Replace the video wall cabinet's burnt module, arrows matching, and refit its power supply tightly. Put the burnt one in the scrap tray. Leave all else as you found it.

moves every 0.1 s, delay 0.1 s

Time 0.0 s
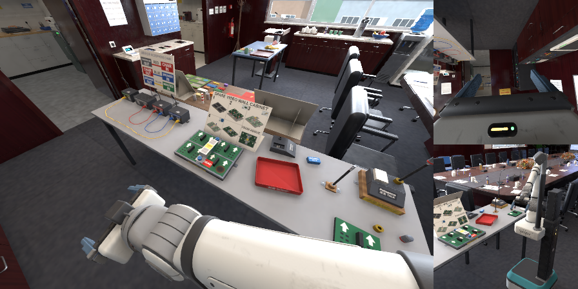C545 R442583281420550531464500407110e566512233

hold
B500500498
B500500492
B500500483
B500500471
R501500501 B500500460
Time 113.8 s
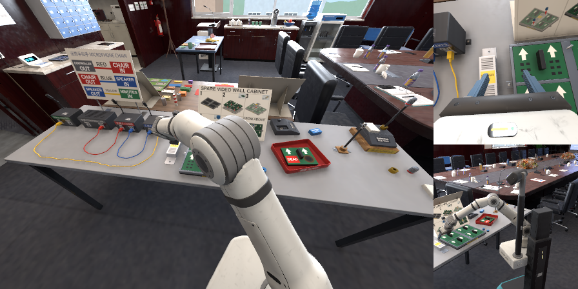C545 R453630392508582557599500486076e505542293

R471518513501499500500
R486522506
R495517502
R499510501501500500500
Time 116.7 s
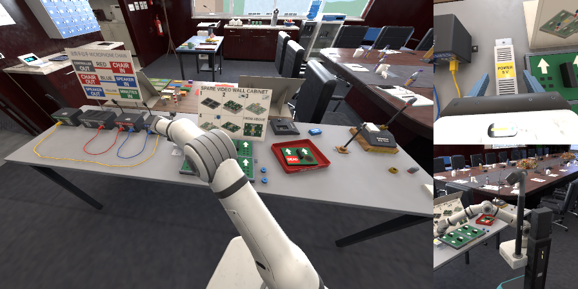C545 R447639406508581558599500487076e497559304

R501502509
R500501504
hold
hold
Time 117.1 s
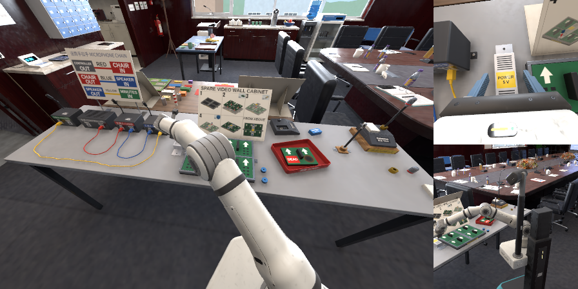C545 R448640411507581558599500487076e497563308

hold
hold
R500501499
R500503500
R500504500
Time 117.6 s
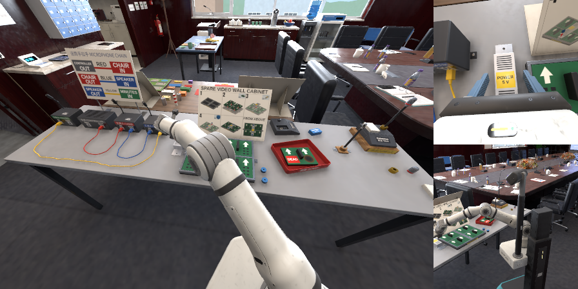C545 R448641411507581558599500487076e497563308

R500505500
R500506499
R499506500
R499505500
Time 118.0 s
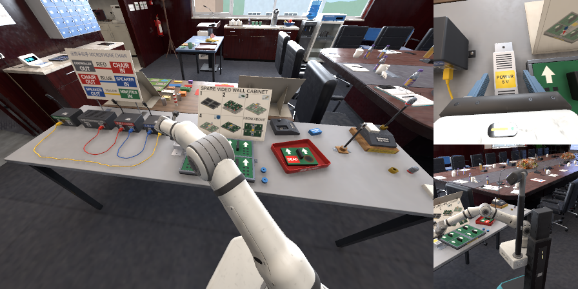C545 R448643411508581558599500487076e497564308

R500505500
R500505500
R500505500
R500505500
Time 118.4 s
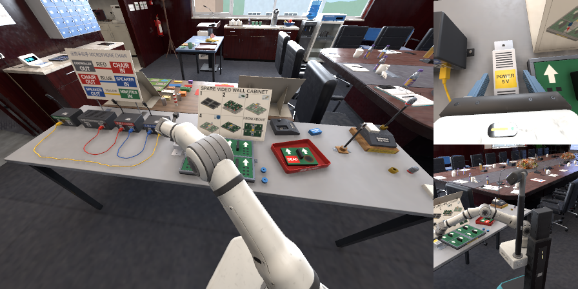C545 R448645411507581558599500487076e497565308

R500505500
R500505500
R500505500
R500505500
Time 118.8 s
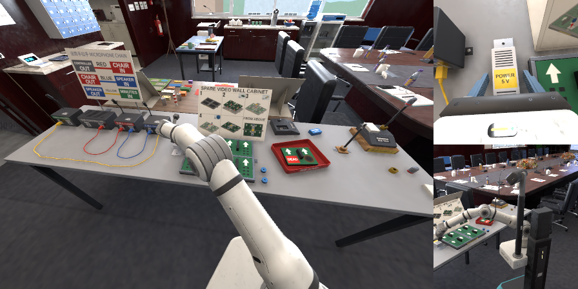C545 R448648411508581558599500487076e496566309

R500505500
R500504500
hold
hold
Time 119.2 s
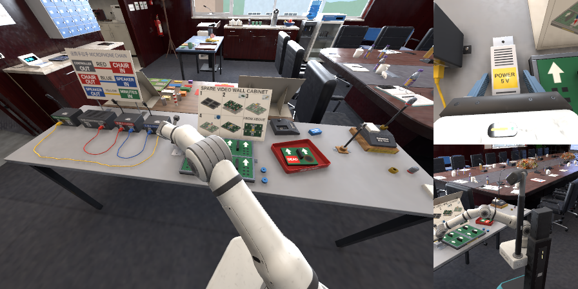C545 R448649411508581558599500487076e496567309

R500499499500501501460
R500500499500501501460
R500500500500500500460
R500500500500500499460
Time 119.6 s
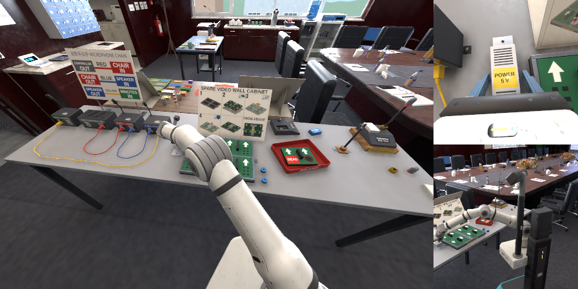C545 R448649411507581558599501486067e496567309

R500500500500500500460
R500500500500500500460
R500500500500500500490
R500500500500500500490
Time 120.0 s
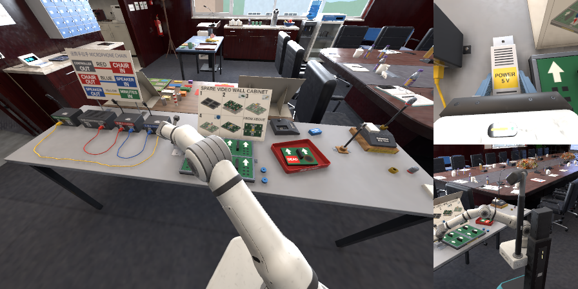C545 R448649411508581558599500486054e496567309

R500500500500500500490
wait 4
R500488500
R500475500
R500458498
R502450493
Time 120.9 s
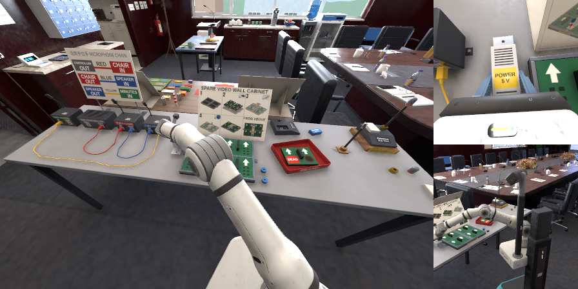C545 R448643411508581558599500486054e497563307

R504458477
R508472461
R517485455
R529494457
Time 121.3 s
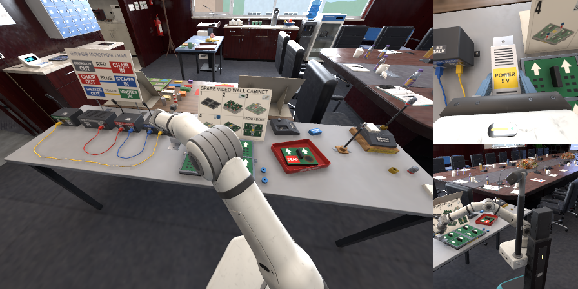C545 R450629402508581558599500487054e501551300

R542499468
R550500480499501500500
R554500487
R555499488
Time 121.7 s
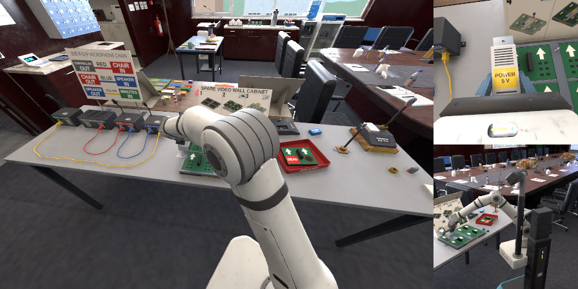C545 R466627388508581558599500486054e511535290

R555498488
R555499488
R554502488499500499500
R549506489
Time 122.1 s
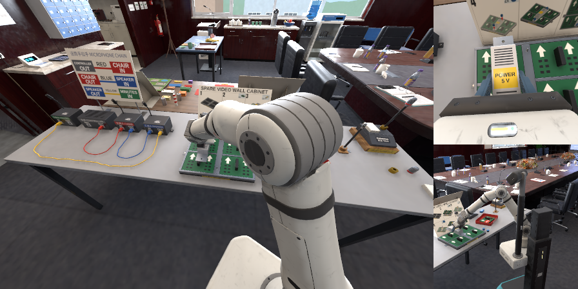C545 R493628383508581558599500486054e527525283

R534513492
R517519496
R506517498500501500500
R501509499
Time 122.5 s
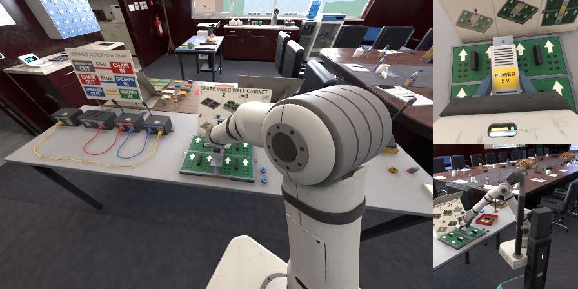C545 R506634380509581557599500486054e530525284

R500502499
hold
hold
hold
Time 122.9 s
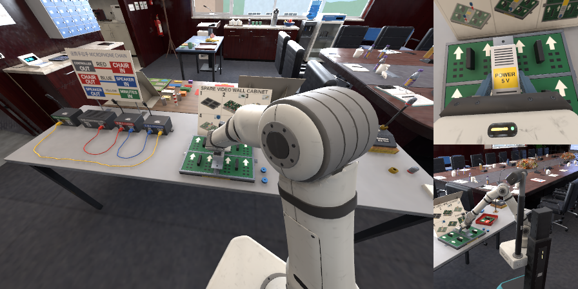C545 R506636380509581557599500485054e530525285

hold
R500499500
R499502501501499500500
R499504501
R500504500
R500504499
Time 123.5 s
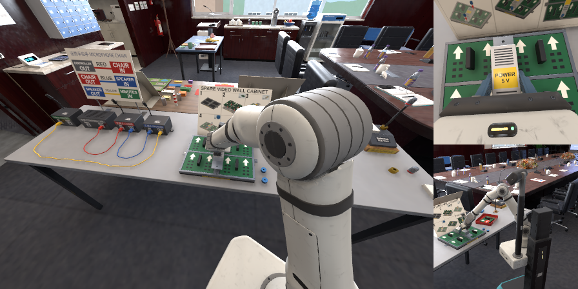C545 R506638380508581558599500486054e529526286

R500504499
R500504500
R500504500
R500504499
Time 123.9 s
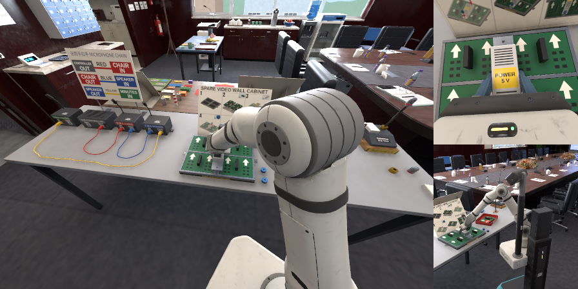C545 R506640380508581558599500486054e528527287

R500505499
R500505499
R500504499
R500503499
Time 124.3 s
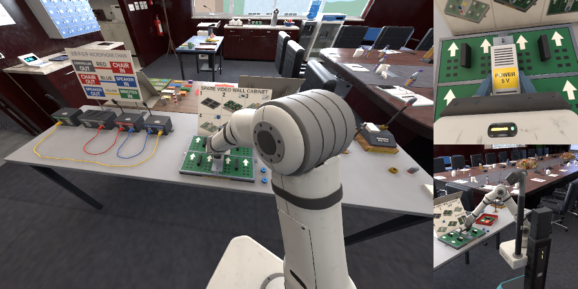C545 R506642380508581558599500486054e528528288

hold
hold
R500499500
hold
hold
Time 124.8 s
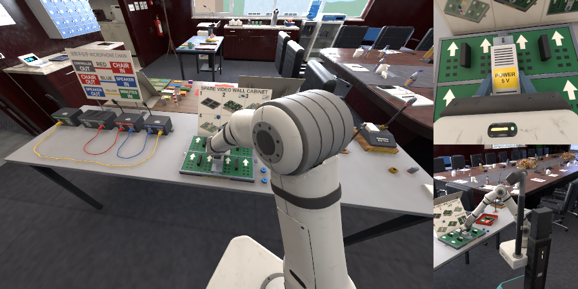C545 R506642380508581558599500486054e528528289

hold
hold
R500500500500500500522
hold
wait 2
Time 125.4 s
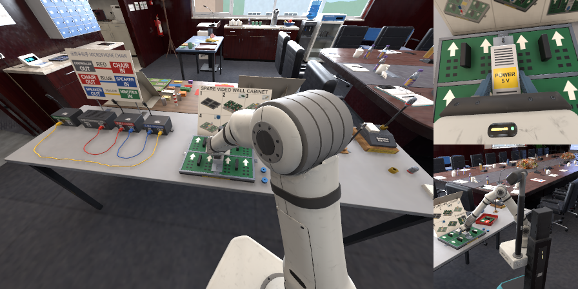C545 R506642381508581558599500486065e528528289

hold
hold
hold
hold
R501491499498499499500
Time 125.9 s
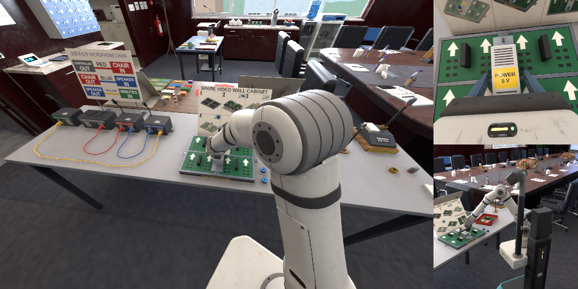C545 R506642380508581558599500486076e528528289

R503481498495498498466
R510473495492496498500
R517471492489494498500
R529478486488493498500
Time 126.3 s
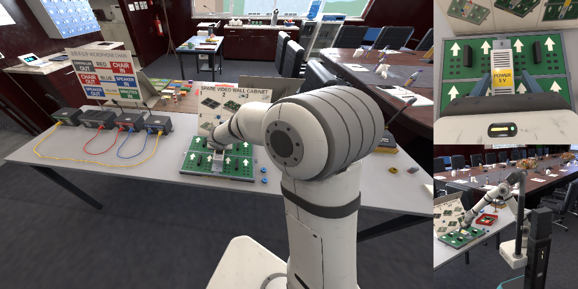C545 R508634379508585551600497491067e531525285

R543491481488493497500
R550499479488493497500
R550501478487493498500
R551501478488493499500
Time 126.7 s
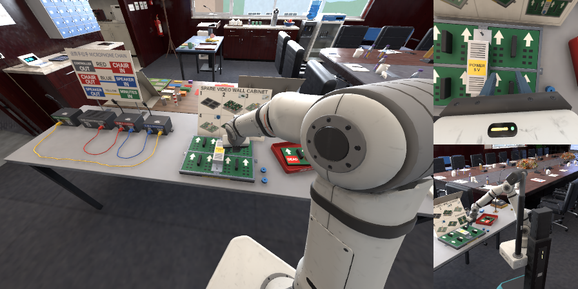C545 R528630370505594534600494504042e543519278

R551502478488492499500
R550501478488492499500
R550501478488493499500
R544510480488492499500
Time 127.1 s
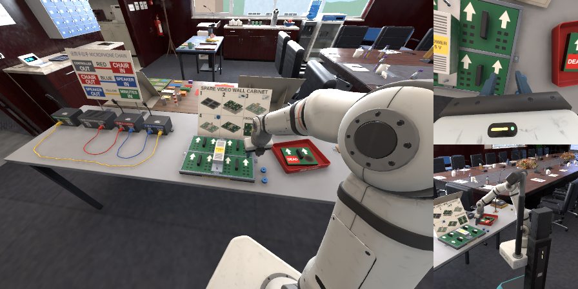C545 R547630362502598520599495515042e549518276

R535523484487491499500
R522529489488493500500
R509528495492495500500
R501520498496497500500
